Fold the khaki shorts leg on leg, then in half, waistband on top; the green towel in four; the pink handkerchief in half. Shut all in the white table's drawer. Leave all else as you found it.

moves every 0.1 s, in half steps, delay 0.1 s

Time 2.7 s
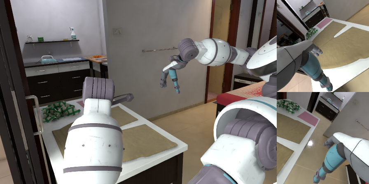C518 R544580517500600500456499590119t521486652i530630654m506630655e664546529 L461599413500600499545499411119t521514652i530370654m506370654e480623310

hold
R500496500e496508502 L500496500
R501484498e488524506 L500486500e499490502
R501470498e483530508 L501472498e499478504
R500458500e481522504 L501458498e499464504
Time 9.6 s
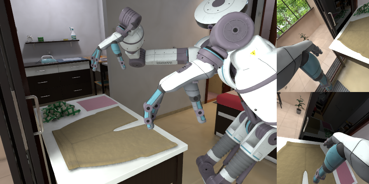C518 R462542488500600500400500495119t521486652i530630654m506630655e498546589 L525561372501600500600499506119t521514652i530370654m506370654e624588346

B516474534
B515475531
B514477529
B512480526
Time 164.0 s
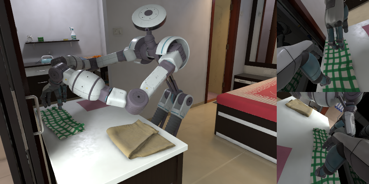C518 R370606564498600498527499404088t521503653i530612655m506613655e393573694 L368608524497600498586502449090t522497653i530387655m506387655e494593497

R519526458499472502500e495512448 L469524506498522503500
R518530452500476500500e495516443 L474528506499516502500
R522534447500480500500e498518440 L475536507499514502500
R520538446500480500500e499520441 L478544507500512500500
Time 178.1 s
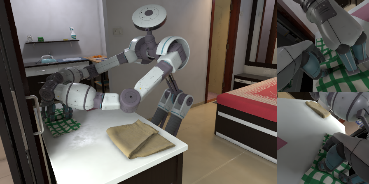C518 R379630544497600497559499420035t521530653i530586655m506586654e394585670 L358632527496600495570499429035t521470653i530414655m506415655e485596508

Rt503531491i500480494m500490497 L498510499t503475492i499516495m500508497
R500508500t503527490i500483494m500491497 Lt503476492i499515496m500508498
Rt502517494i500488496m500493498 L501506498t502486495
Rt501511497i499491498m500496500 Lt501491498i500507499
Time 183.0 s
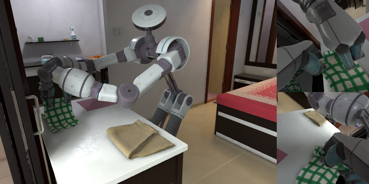C518 R381603546497600497559499419001t523551651i530572653m507572653e390573671 L360605529497600496570499428000t522451652i529431654m507430654e483586503

R513438502500504500500 L513436506500504500500t504469486
R517440504500504500500 L513438506500504500500
R517440504500504500500e494470505 L513440506500506500500
R518440505500504500500e493466507 L516442509499506497500
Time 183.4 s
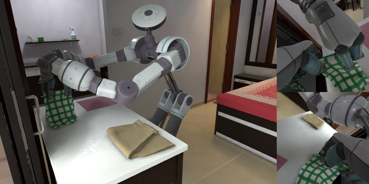C518 R384590546497600497557499418001t522551651i530572653m507572653e389569671 L363593530496600496568500426000t521451652i528431654m507430654e482581502

R523442506500506500500 L519442511499506497500
R526444508501506498500 L525444513500506500500
R530446509501506498500 L530448513500506500500
R533450508500506500500 L530450513500506500500
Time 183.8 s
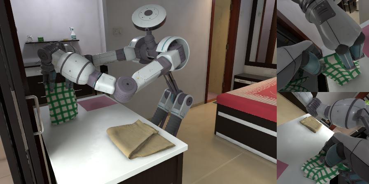C518 R388578547497600497553499415001t522551651i530572653m507572653e388563672 L366581532497600496565499424000t521451652i528431654m507430654e480576501

R532458507500506500500 L526458511501506498500e504480488
R524468507 L522468510
R517478504500504500500 L514480507501504498500
R511488502 L508486506
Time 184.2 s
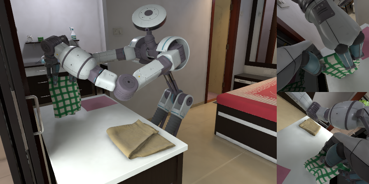C518 R394569549497600498550499414001t522551651i530572653m507572653e387559673 L372572535496600496562499421000t521451652i528431654m507430654e481573498

L503494502
hold
R500500500
hold
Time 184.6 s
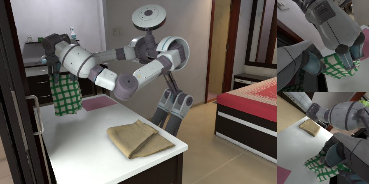C518 R395568549497600497549499413001t522551651i530572653m507572653e387558674 L373570535497600496561499421000t521451652i528431654m507430654e481572498

hold
hold
hold
hold
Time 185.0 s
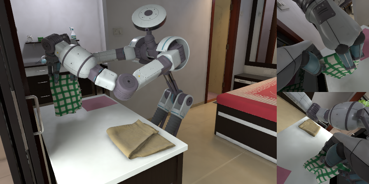C518 R396568549497600498549499413001t522551651i530572653m507572653e387558674 L373570535497600496561499421000t521451652i528431654m507430654e481572498

hold
hold
hold
hold
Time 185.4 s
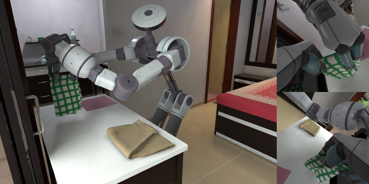C518 R396568549497600498549499413001t522551651i530572653m507572653e387558674 L373570535497600496561499421000t521451652i528431654m507430654e481572498

hold
hold
hold
hold
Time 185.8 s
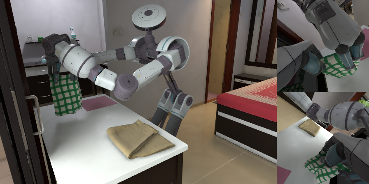C518 R396568549497600498549499413001t522551651i530572653m507572653e387558674 L373570535497600496561499421000t521451652i528431654m507430654e481572498

hold
hold
hold
hold
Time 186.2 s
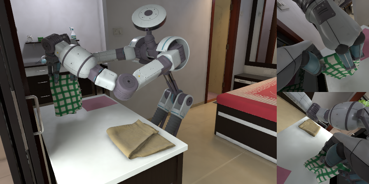C518 R396568549497600498549499413001t522551651i530572653m507572653e387558674 L373570535497600496561499421000t521451652i528431654m507430654e481572498

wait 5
R501500503 L502500501
R502500504 L502500504
R504500508 L504500508
R506500512 L506500512
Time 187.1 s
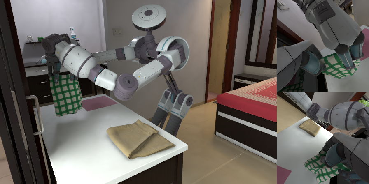C518 R396568550497600498549499413001t522551651i530572653m507572653e387558674 L373570536497600496561499421000t521451652i528431654m507430654e481573498

R510500517 L510500517
R512500521 L514500519
R516500523 L516500523
R518500527 L519502525
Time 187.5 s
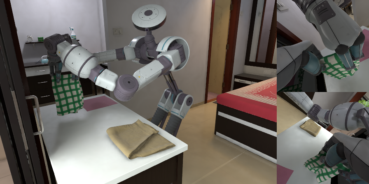C518 R397568553497600497549499413001t522551651i530572653m507572653e387559677 L375570539497600496561499421000t521451652i528431654m507430654e482574498

R521500529 L523502530
R523500533e504494537 L525504531
R529502535 L528502534
R534502535 L532504534
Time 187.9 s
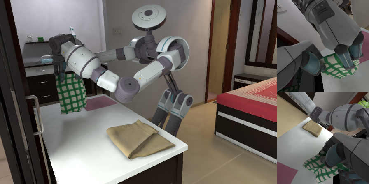C518 R401568559497600497549499413001t522551651i530572653m507572653e388559683 L379571545496600496561499421000t521451652i528431654m507430654e483577498

R539504534 L538504536
R541504533 L541506533
R543506532 L544506531
R547506530501500498500 L547508530
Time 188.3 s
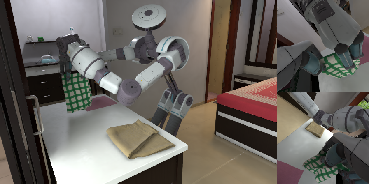C518 R409569566497600497549499413001t522551651i530572653m507572653e389559690 L386571552496600496561499421000t521451652i528431654m507430654e486580497

R551508528 L551510528
R554510527 L555510526
R553514525e506500526 L555514523
R554514520 L553516522
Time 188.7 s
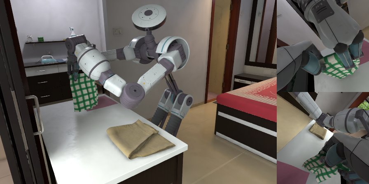C518 R419570572497600498549499413001t522551651i530572653m507572653e390560696 L396573558496600496561500421000t521451652i528431654m507430654e490585496

R546514515 L546516515
R539516507 L539516507
R531518497 L531518497
R530518489 L528520488
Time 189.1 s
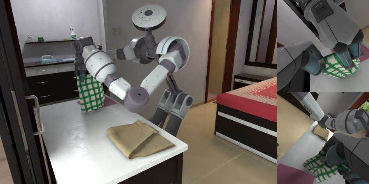C518 R428573575497600498549499413001t522551651i530572653m507572653e391561699 L406576561496600496561500421000t521451652i528431654m507430654e496590494

R530520477503500499500 L530522474503500499500
R533520467503500502500 L533520467
R537522460505500503500 L536524459503500502500
R537524457505500503500 L537522457505500503500
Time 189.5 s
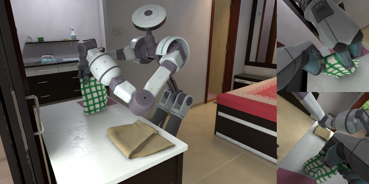C518 R434577572497600499549501413001t522551651i530572653m507572653e390563693 L412580557496600497561500421000t521451652i528431654m507430654e503594491

R534524458505500503500 L534526458506500502500
R531524458505500503500e492502441 L528524459506500502500
R527524460505500503500e494500445 L526526462505500503500
R526528462505500503500 L527526460505500503500
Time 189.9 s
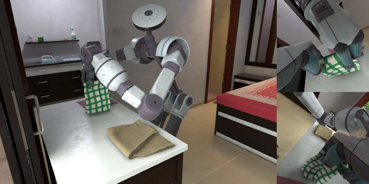C518 R441582563494600503549505413001t522551651i530572653m507572653e388564681 L419585549494600501561505421000t521451652i528431654m507430654e515599487

R527530460505498503500 L527530460505500503500
R527530460505500503500 L526530459508500503500
R527530460507500505500 L524530461508500503500
R526528462507500505500 L524530461507500505500
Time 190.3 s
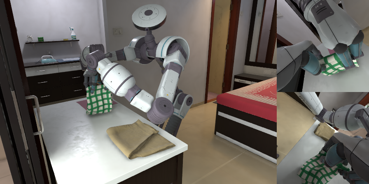C518 R447588555492599507549510413001t522551651i530572653m507572653e388566669 L424591542491599505561510421000t521451652i528431654m507430654e527603484

R526530462507500505500 L523530463507500505500
R523530463507500505500 L524532461507500505500
R525532464507500505500 L523534463508500503500
R522532464507500505500 L522534464508500503500m500511495
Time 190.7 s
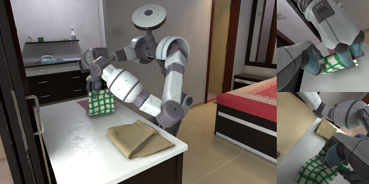C518 R452594548489599512548516414001t522551651i530572653m507572653e389567657 L429597534488599510560515422000t521451652i528431654m507430654e539607483

R524536465508500506500 L519534465508500506500
R521536466508500506500e509500445 L521534463508500506500
R522536464508500506500 L521536463508500506500
R522534464507500505500 L519536465507500505500
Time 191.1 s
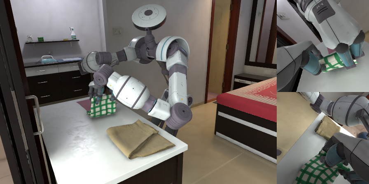C518 R456601541486597518548522415001t522551651i530572653m507572653e391568646 L434604527484598515560522423000t521451652i528431654m506430654e551611484

R521536466507498505500 L518538466507500505500
R522536469507498505500 L520538468509500504500
R520536470507500505500 L520536468509500504500
R520536470507500505500 L518536466507500505500
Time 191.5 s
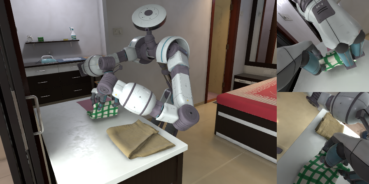C518 R460609535482596522547528417001t522551651i530572653m507572653e394570635 L438611521481596521559528424000t521451652i528431654m506430654e560614486

R519534469507500505500 L517534468507500505500
R519534469507500505500 L516534473507500505500
R518532474507500505500 L515532471505500503500
R517532475505500503500 L515530474505500503500
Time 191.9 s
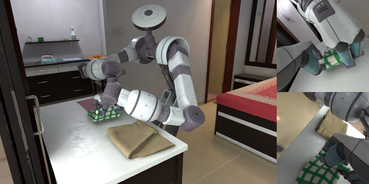C518 R464616529479594527546534418001t522551651i530572653m507572653e398572626 L442618515478594526558534426000t521451652i528431654m506430654e568617488

R515528479505500503500 L511528476505500503500
R514526480503500502500 L512526479505500503500
R511520484503500502500 L510522482503500502500
R510520485503500502500 L509520484503500502500
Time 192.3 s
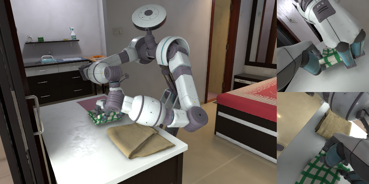C518 R467621524477592531545538419001t522551651i530572653m507572653e402573619 L444624510476592529557538427000t521451652i528431654m506430654e573619490

R509516487e508496481 L506516487
R507516490502500501500e506498485 L506514487502500501500
R506510492 L504510491
R506510495502500501500 L503510492502500501500
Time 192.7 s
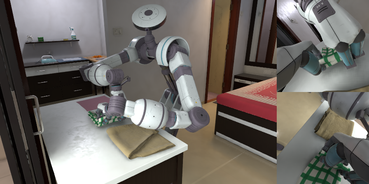C518 R469625521476591533545540420001t522551651i530572653m507572653e404573615 L446627507475592531556540428000t521451652i528431654m506430654e575620491

L501504496
R503504499 L499504497
hold
L498500499
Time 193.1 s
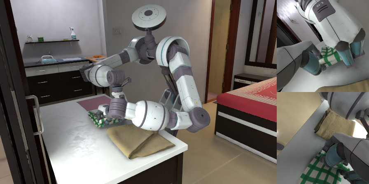C518 R469626520475591533544541420001t522551651i530572653m507572653e404574613 L447629506474591532556541428000t521451652i528431654m506430654e576621492

hold
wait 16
R501498498t503525489i500482493m500492497 L501498498t504472488i501519492m500509496
R503498495t501512496i500490497m500497499 L502496494t502485495i501511496m500505498
R505496493t499494501i500501500m499504501 L503494492t500503500i502498500m500497500
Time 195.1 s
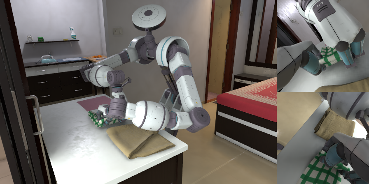C518 R470626520475591533544541420001t523551651i530572654m506572653e404574613 L447629506474591532556541428000t521451652i528431654m506430654e576621492

R505496493t499491502i500502501m499503501 L503494492t500505501m500498500
R505496493t499487502i500507501m499506501 L505496493t500510501i501493500m500494500
R505496493t499492502i500504501m500502501 L505496493t500507502i500496501m500497501
R505496493t500494500i500505500m500504500 L505496493t500506501i500495501m500496501
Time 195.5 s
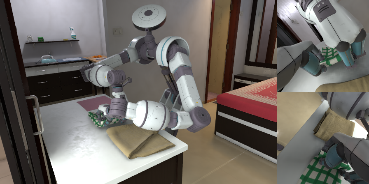C518 R471625519475591533544541420015t522541653i530576655m505576655e405574612 L448628505474591532556541428011t522457653i530427654m506426654e576620491

R505496493t500499500i499500500m501500500 L505496493t500502500i500498500
R503498495t500497500i500503500m500504500 L505498493t500504500i500496500m500496500
R503498495t500494500i500506500m500506500 L503498495t500507500i500493500m500493500
R501498496t500491500i500510500m500510500 Lt500510500i500490500m500490500
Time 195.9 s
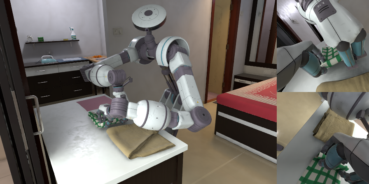C518 R472625518475591533544541421021t521537653i530579655m506579655e406573610 L449628503474591532556541428020t521462654i530422655m506422655e577619491

Rt500489500i500511500m500510500 Lt500511500i500489500m500489500
L500500500i500492500m500492500
Li500495500
hold
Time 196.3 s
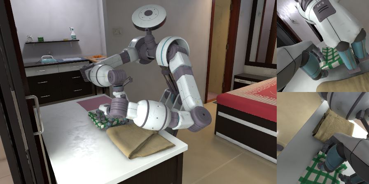C518 R472625517475591533544541420044t521526653i530590655m506590655e406573610 L449627503474591532556541428043t521473654i530411655m506410655e577619490

hold
R500498500 L501498498
R501494498m500501500 L501494498500498500500
R502486497498500499500 L501488498498498499500t500501500m500499500
R502480497 L504482498498498499500
